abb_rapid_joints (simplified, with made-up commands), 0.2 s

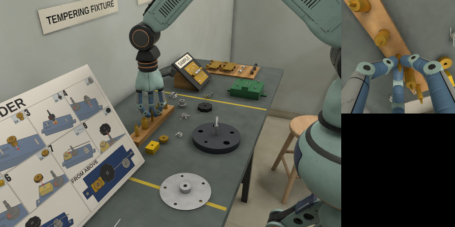R joints -9 34 94 -2 45 -110, 514 85 902, 0 -1 -100, -51 86 -1, 6, tips 0 -8 147, 11 6 147, -11 6 147. Torso joints 276. Base. Camera 78 790 1357, 40 -77 -49, -90 -44 -4
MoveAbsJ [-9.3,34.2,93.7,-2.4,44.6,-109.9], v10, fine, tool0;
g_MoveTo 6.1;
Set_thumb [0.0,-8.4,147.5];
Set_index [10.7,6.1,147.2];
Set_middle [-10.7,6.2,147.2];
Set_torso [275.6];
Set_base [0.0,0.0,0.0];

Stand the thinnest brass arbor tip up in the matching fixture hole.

MoveAbsJ [-9.3,33.0,93.6,-2.4,45.9,-109.9], v60, fine, tool0;
g_MoveTo 0.0;
Set_thumb [0.0,-2.0,143.8];
Set_index [3.0,2.1,142.6];
Set_middle [-2.6,2.2,142.5];
